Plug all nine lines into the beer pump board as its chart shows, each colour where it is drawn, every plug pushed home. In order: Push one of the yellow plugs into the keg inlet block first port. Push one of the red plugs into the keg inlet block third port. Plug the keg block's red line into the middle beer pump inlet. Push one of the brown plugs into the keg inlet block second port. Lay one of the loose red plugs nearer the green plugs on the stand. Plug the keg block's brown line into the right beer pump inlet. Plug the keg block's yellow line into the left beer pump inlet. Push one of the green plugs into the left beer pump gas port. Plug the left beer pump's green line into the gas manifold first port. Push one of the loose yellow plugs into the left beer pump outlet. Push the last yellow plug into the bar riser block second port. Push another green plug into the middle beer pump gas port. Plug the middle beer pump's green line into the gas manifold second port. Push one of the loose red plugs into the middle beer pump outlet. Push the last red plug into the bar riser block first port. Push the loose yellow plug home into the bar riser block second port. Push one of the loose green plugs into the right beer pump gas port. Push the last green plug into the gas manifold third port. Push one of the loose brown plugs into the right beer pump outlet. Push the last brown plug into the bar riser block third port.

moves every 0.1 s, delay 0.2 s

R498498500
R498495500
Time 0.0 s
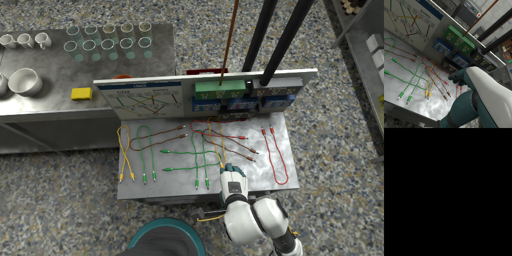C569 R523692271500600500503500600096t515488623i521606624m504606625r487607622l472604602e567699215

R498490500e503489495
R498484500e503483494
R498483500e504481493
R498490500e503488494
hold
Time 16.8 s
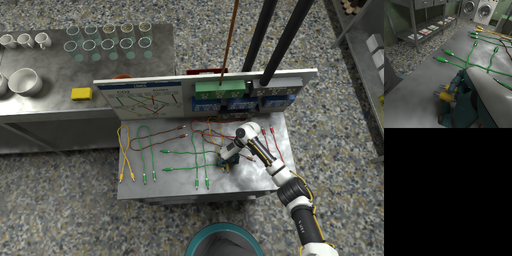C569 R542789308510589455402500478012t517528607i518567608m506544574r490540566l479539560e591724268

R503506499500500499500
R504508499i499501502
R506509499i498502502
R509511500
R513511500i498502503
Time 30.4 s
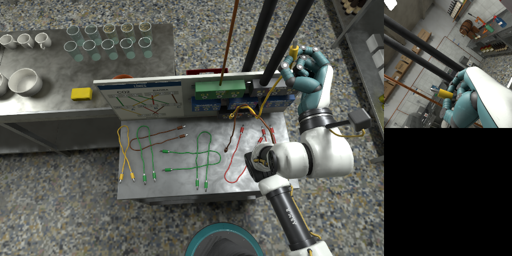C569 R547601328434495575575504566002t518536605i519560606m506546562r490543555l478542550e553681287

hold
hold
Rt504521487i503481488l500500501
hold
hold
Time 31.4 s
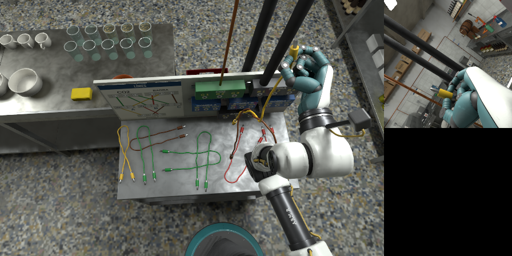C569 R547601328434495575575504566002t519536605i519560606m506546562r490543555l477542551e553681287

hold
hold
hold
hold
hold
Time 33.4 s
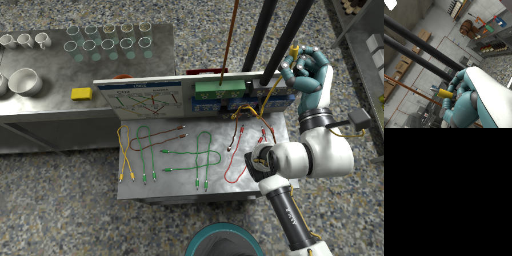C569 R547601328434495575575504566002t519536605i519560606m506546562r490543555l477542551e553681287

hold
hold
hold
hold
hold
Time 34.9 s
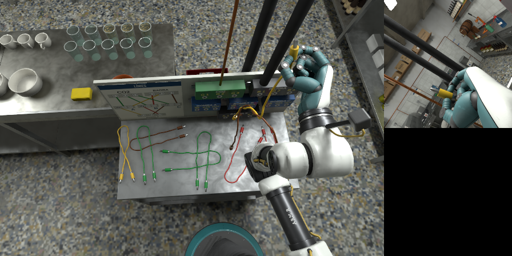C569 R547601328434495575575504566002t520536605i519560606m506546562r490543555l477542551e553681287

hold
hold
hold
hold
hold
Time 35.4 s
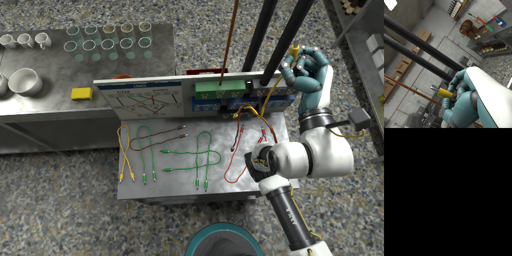C569 R547601328434495575575504566002t520536605i519560606m506546562r490543555l477542551e553681287

hold
hold
hold
hold
hold
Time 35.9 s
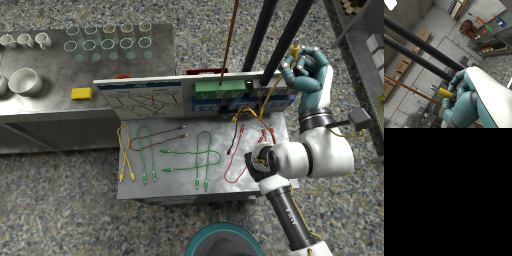C569 R547601328434495575575504566002t520536605i519560606m506546562r490543555l477542551e553681287

hold
hold
hold
hold
hold
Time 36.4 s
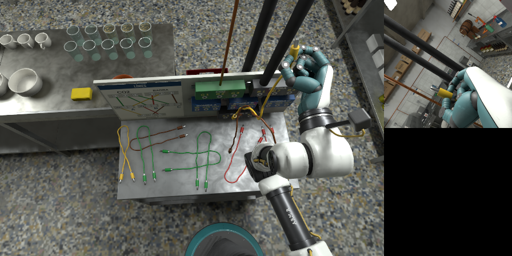C569 R547601328434495575575504566002t520536605i519560606m506546562r490543555l477542551e553681287

hold
hold
hold
hold
hold
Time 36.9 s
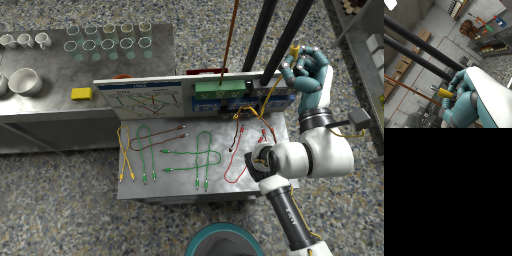C569 R547601328434495575575504566002t520536605i519560606m506546562r490543555l477542551e553681287

hold
hold
hold
R497498498500499500500
R493499498500498500500
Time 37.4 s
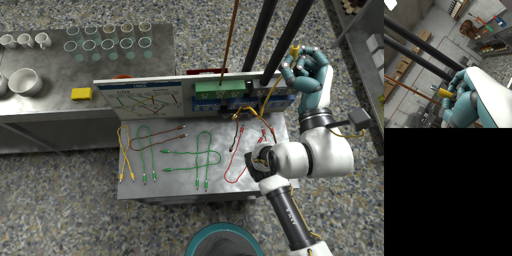C569 R547601328434495575575504566002t520536605i519560606m506546562r490543555l477542551e553681287

R482501499500495499500
R471503500501492499500
R459506500501489499500
R451508499501486499500
R444511498501484499500
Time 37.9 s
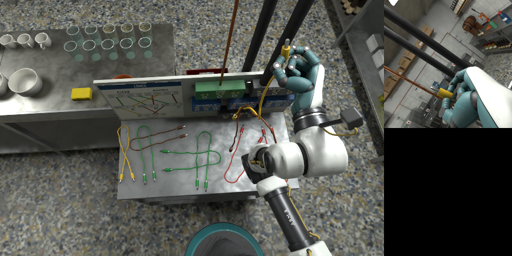C569 R539602328429495570570503571002t520536605i519560606m506546562r490543555l477542551e548684285

R442512497502482499500
R440513497502481499500
R441512498501481499500
R444511499500481499500
R448509499499483500500
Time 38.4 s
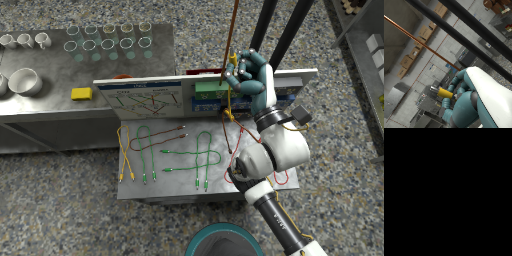C569 R511609327412495547547500588002t520536605i519560606m506546562r490543555l477542551e538692278

R454508498499484501500
R459507497498486501500
R466506496498488501500
R472505495498490502500
R483502496
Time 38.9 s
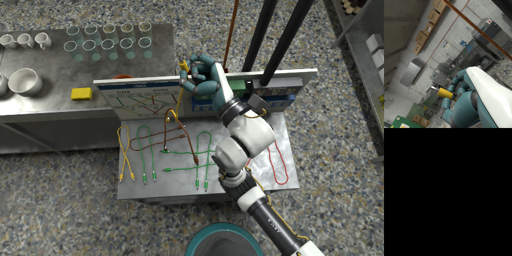C569 R485615326402496520520503598002t520536605i519560606m506546562r490543555l477542551e533695274

R494500497
hold
hold
hold
hold
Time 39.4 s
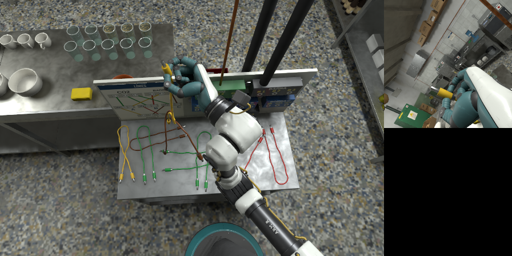C569 R481616326401494515515505599002t520536605i519560606m506546562r490543555l477542551e532696273

hold
R501498498
hold
R501498498
hold
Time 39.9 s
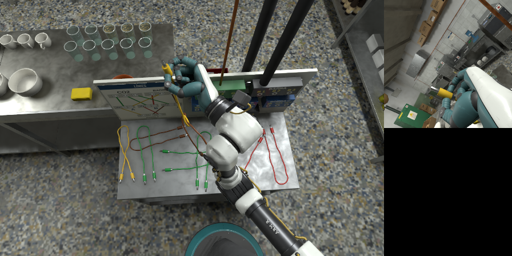C569 R481616326401494515515504599002t520536605i519560606m506546562r490543555l477542551e532696273

hold
hold
hold
hold
hold
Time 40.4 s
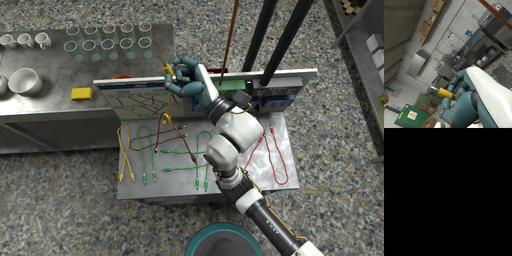C569 R481616326401494516515505599002t520536605i519560606m506546562r490543555l477542551e532696273

hold
hold
hold
hold
hold
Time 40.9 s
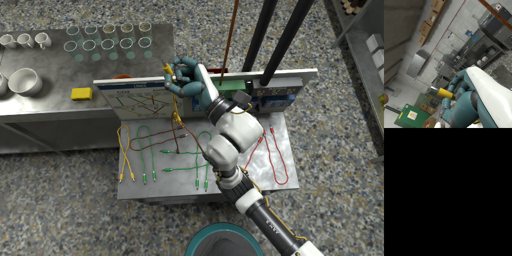C569 R481616326401494516515505599002t520536605i519560606m506546562r490543555l477542551e532696273

hold
hold
hold
hold
hold
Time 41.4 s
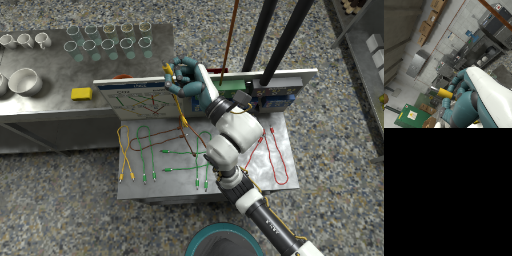C569 R481616326401494516515505599002t520536605i519560606m506546562r490543555l477542551e532696273

hold
Ri503481489
hold
hold
hold
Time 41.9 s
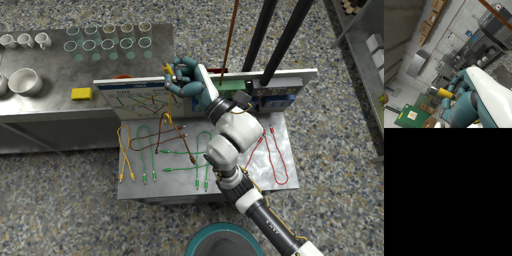C569 R481616326401494516515505599002t520536605i519560606m506546562r490543555l477542551e532696273

hold
hold
hold
hold
hold
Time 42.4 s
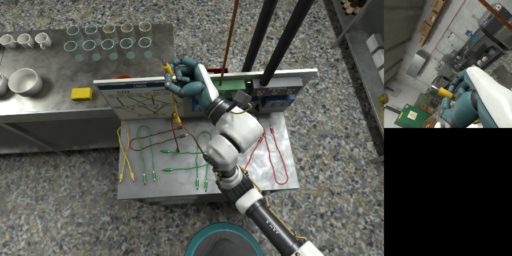C569 R481616326401494516515504599002t521536605i518560606m506546562r490543555l477542551e532696273

hold
hold
hold
hold
hold
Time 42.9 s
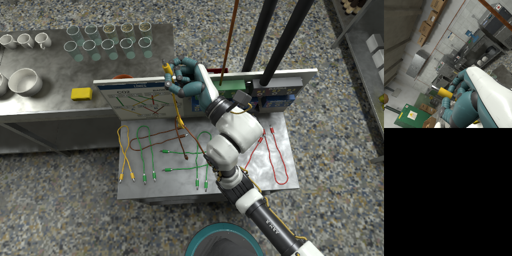C569 R481616326401494516515504599002t521536605i518560606m506546562r490543555l477542551e532696273

hold
hold
hold
hold
hold
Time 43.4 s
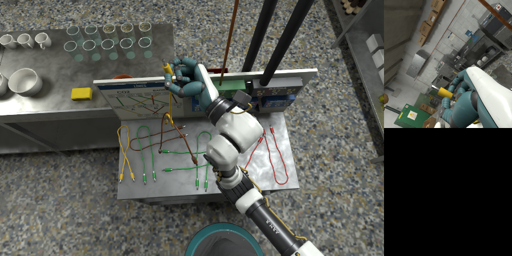C569 R481616326401494516515504599002t521536605i518560607m506546562r490543555l477542551e532696273

hold
R500527498
R500545498
R500509499
R501447498t500520487i504481488
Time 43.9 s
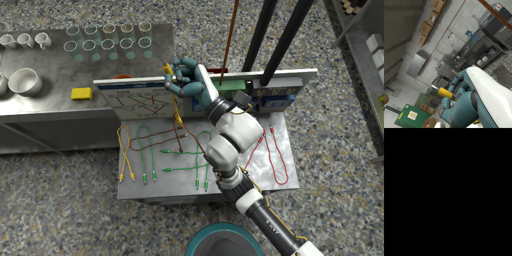C569 R481622326401495516515505599002t521536605i518560607m506546562r490543555l477542551e537704272

R500458496
R499525495
R499549498500500499500
R502493500
R502445499
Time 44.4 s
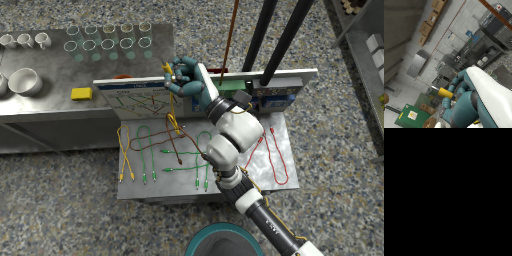C569 R481623325401495516515505599002t520536605i518560607m506546562r490543555l477542551e537704272

R500481496
R498545495
R499533498
R502466500
R502451498
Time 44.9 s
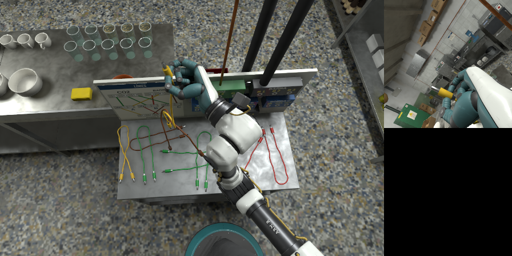C569 R481626326401495516515504599001t520536605i518560607m506546562r490543555l477542551e537705271

R499510495
R498551497
R500507499
R502448499
R501461496
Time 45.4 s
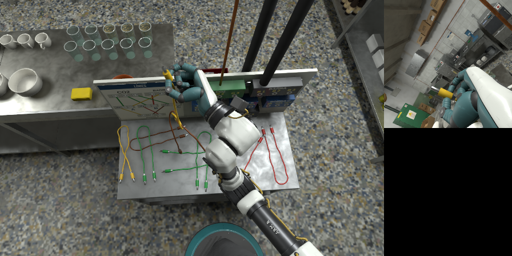C569 R481626326401495516515504599001t520536605i518560607m506546562r490543555l477542551e536703272

R499517495
R499532497
R501505499
R502486499
hold
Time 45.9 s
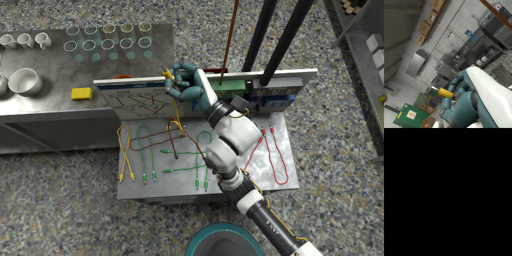C569 R481621326401494515515504599001t520536605i518560607m506546562r490543555l477542551e534700272

R499497497
hold
hold
hold
hold
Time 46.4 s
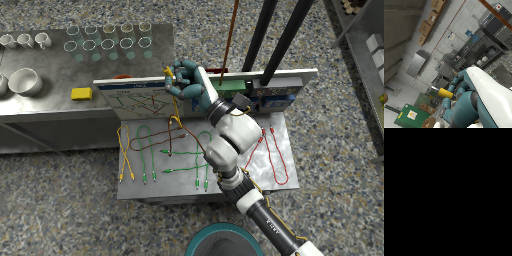C569 R481618326401494515515504599001t520536605i519560607m506546562r490543555l477542551e533698273

hold
Ri504480487
hold
hold
hold
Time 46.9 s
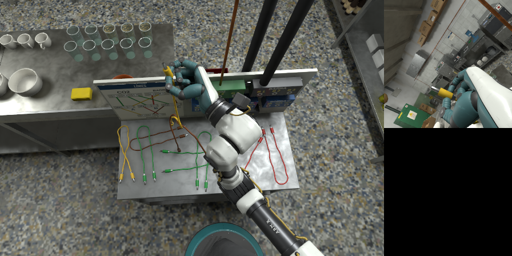C569 R481618326401494515515504599001t520536605i519560607m506546562r490543555l477542551e533698273

hold
hold
hold
hold
hold
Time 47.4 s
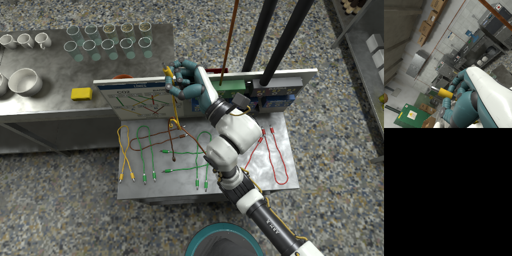C569 R481618326401494515515504599001t520536605i519560607m506546562r490543555l477542551e533698273

hold
hold
hold
hold
hold
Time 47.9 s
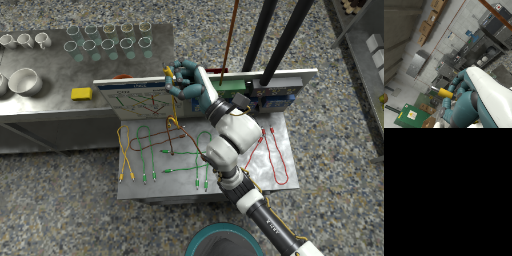C569 R481618326401494515515504599001t520536605i519560607m506546562r490543555l477542551e533698273

hold
hold
hold
hold
hold
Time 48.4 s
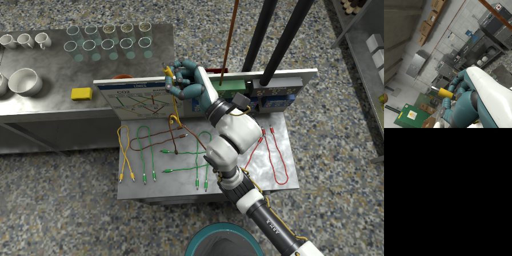C569 R481618326401494515515504599001t520536605i519560607m506546562r490543555l477542551e533698273

hold
hold
hold
hold
hold
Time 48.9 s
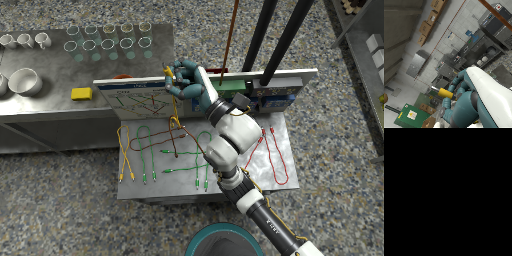C569 R481618326401494515515504599001t520536605i519560607m506546562r490543555l477542551e533698273

hold
hold
hold
hold
hold
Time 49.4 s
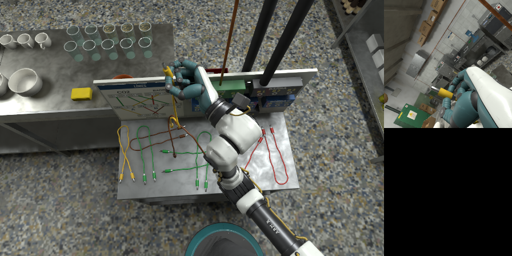C569 R481618326401494515515504599001t520536605i519560607m506546562r490543555l477542551e533698273

hold
Rt501519488i504480486
hold
R498501493
R495505487499499500500
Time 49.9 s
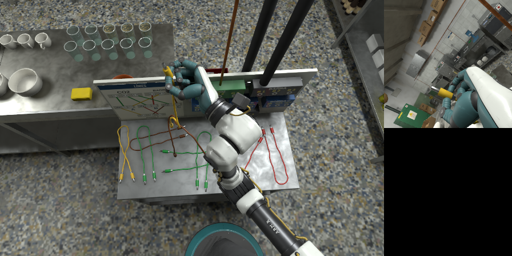C569 R481618326401494515515504599002t519536605i519560607m506546562r490543555l477542551e533698273

R493511479498499499500
R492515474498499499500
R493517474497500499500
R495519477496501499500
R498518480496501500500
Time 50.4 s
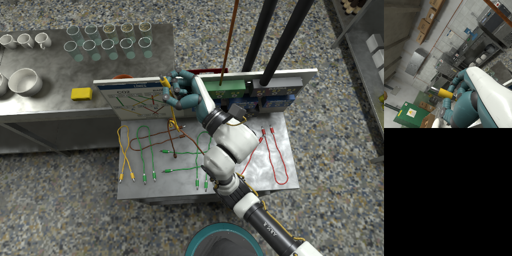C569 R478625317401496515514507599002t519536605i519560606m506546562r490543555l477542551e528704266

R499517482497501500500
R501517480496500500500
R502520477495500499500
R504523475494501500500
R505525476493502500500
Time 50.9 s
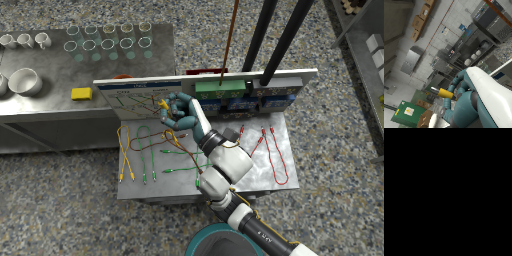C569 R478633309401497516516513598002t519536605i519560606m506546562r490543555l477542551e524711256

R506525479493502499500
R507522484493502499500
R507519488494502499500
R506516492495502499500
R506514493496502498500
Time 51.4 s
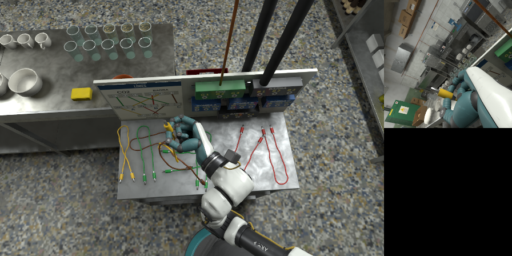C569 R481646300402500520519524595002t519536605i519560606m506546562r490543555l477542551e521718243

R505513494496502498500
R505512494496501498500
R505512494496501499500
R505510495497501499500
R504508496498501499500
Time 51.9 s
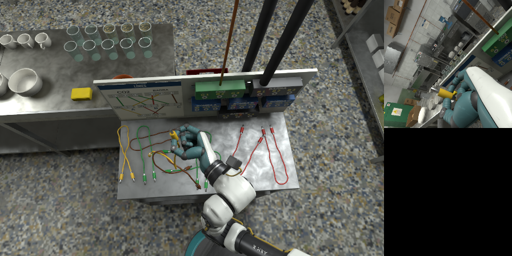C569 R484654298403504522522531592002t519536605i519560606m506546562r490543555l477542551e521721239

R503506496498501499500
R503506496498501499500
R503505496498501499500
R503505497498501499500
R502504498
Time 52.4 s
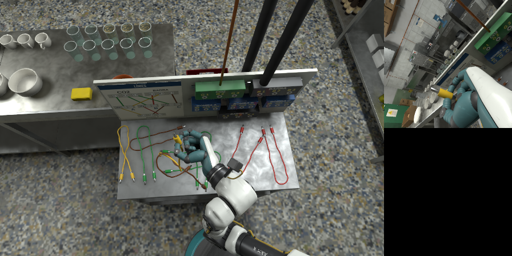C569 R485658297403506524524534591002t519536605i519560606m506546562r490543555l477542551e522723237

R502501498499501499500
R501499498
hold
hold
hold
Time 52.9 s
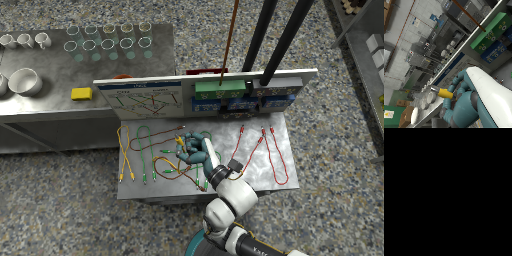C569 R486660297403508525526535590002t519536605i519560606m506546562r490543555l477542551e522724236

hold
R506511498497502498500
R512526498494504495500
R520541501491506492500
R525548505490508489500
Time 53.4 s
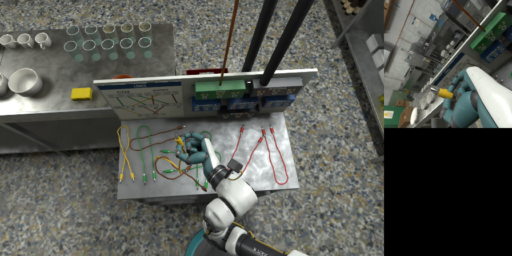C569 R488665297404511527529538588002t518536605i519560606m506546562r490543555l477542551e524726235

R530551513491510486500
R533549520493511484500
R537543528495511483500
R541538534497511483500
R543534537499510484500t502517491i503482488
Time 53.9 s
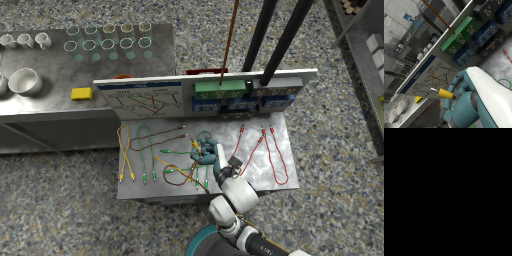C569 R501688304413533537549540577002t518536605i519560606m506546562r490543555l477542551e545737241

R544536535499507486500l501500500
R539542523495504488500t502513494i503485491
R534551511491501490500t502516491i502484489
R527558499487501492500t502518489i504482488
R523562493484501493500t503521487i505481486
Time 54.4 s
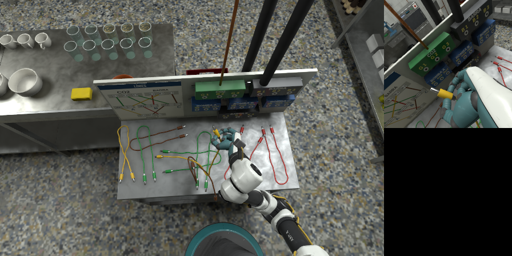C569 R522708320429554544566531569002t519536606i518560606m506546562r490543555l478542551e591734257

R522562494483505495500
R523561500483508497500i504481487
R524559513485513499500
R524554526487517500500
R522550539490520500500
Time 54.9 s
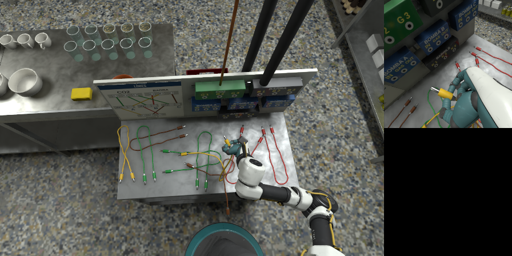C569 R535739319436570533573541554002t519536606i518559606m506546562r490543555l478542551e615722258

R517545546492521501500
R509543547493520501500
R500541543493518500500
R491536534493513500500
R486530527493509500500
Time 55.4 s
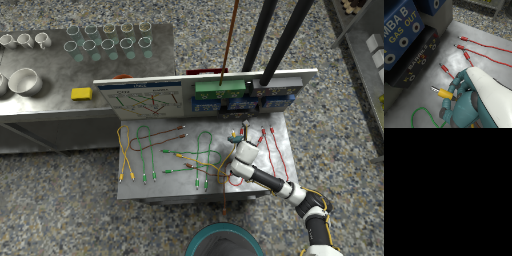C569 R544764340447575540585549520002t519536606i519560606m506546562r490543555l478542551e599731258

R486522521495505500500
R489515517497503499500
R493506510499501499500
hold
Rt501517490i503484490
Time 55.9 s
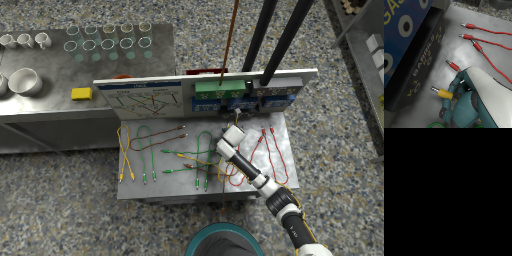C569 R539777352452579539586550505002t519536606i519560606m506546562r490543555l478542551e579732261

Rt500512493i502488493m500500499r500501499l500500499
Rt500508496i501491496
hold
R499498499i502492496r500500501l501500500
R499498500
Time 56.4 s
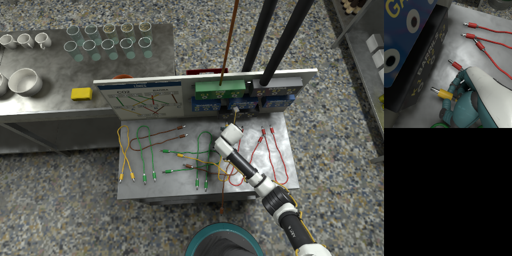C569 R539777352452579539587550505003t519534606i518559606m506546562r490544555l477542550e579732261

R499498500
hold
hold
hold
hold
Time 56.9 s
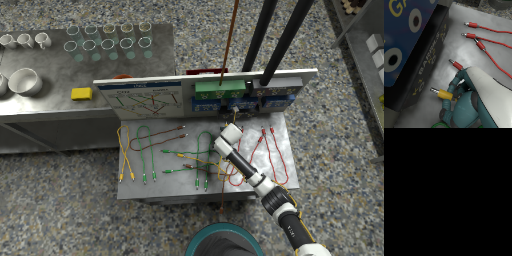C569 R538777353452579539587550505003t519534606i519560606m506546561r490544556l478542550e578732261

R497498506500501500500t501510495m500500501l500500501
R495499512501502500500
R495499511501502500500
R498499504
R500497501
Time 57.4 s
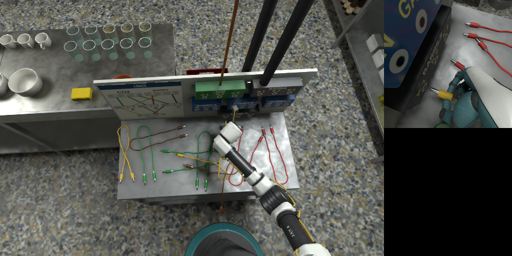C569 R537777356453579540587550504003t519534606i519560606m506546562r490544556l478542551e574730263

R501497501
R501497503
R500497504
R500497503
Rt502512494i501490495
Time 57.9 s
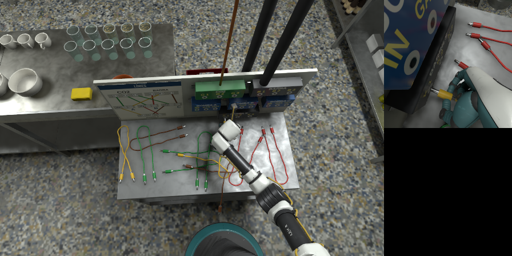C569 R537777357453579540587550504003t518535606i519560606m506546562r490544556l478542551e573729264

Rt503515492i502487493
Rt503517491i502486492
Rt504519489i502484490
Rt504520489i500481488
Rt505520488i501480487
